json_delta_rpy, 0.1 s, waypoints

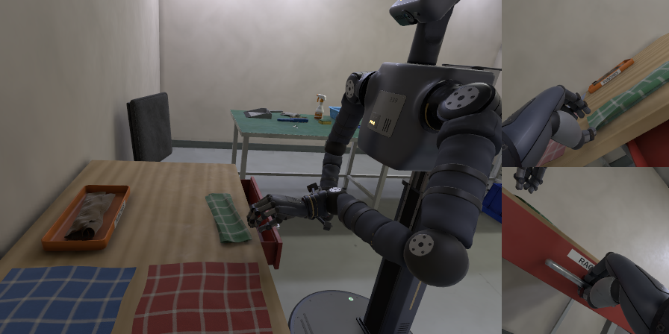R 355 -186 706, 86 0 -50, 50 0 86, 0, tips 15 41 124, 20 51 125, 4 46 123, -13 50 121, -27 58 109. L 474 81 844, 64 -3 -77, -77 3 -64, 26, tips 15 -27 124, 21 -68 125, 4 -68 125, -12 -68 121, -27 -70 109. Base. Camera 650 769 1279, -19 -91 -36, -98 17 9

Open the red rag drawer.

{"right": {"position": {"x": -64.2, "y": 3.5, "z": 0.0}, "rotation": {"roll": 0.2, "pitch": 0.6, "yaw": 0.2}, "thumb": {"thumb_x": 3.6, "thumb_y": 27.6, "thumb_z": -13.5}, "index": {"index_x": -0.3, "index_y": -17.6, "index_z": -8.0}, "middle": {"middle_x": 0.6, "middle_y": -4.2, "middle_z": -2.3}, "ring": {"ring_x": 0.6, "ring_y": -3.2, "ring_z": -1.5}, "little": {"little_x": 0.4, "little_y": -1.3, "little_z": -0.3}}, "left": {"position": {"x": -0.5, "y": 0.1, "z": 0.4}, "rotation": {"roll": 0.0, "pitch": -0.1, "yaw": 0.0}, "thumb": {"thumb_x": -0.1, "thumb_y": 1.1, "thumb_z": 0.2}, "index": {"index_x": 0.0, "index_y": -0.1, "index_z": 0.0}, "middle": {"middle_x": 0.0, "middle_y": -0.4, "middle_z": 0.3}, "ring": {"ring_x": 0.0, "ring_y": -0.1, "ring_z": 0.0}, "little": {"little_x": 0.3, "little_y": 0.1, "little_z": 0.2}}, "base": {"forward": 0.2, "left": 0.0, "turn_left": 0.0}}
